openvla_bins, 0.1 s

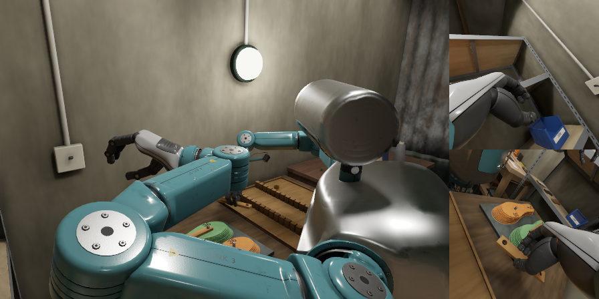R 40 185 1131, -1 96 29, -48 25 -84, 17, tips 15 31 124, 23 63 125, 6 63 125. L -202 32 626, -79 44 42, 58 76 29, 31, tips 15 -24 124, 24 -70 125, 6 -70 125. Base. Camera 614, 0 -95 -30

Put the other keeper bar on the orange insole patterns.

124 131 105 127 100 118 7 128 128 128 128 128 128 128 128 128 128 128 128 128 128 128 84 128 128 128 128 128 128 128 128 128 128 128 128
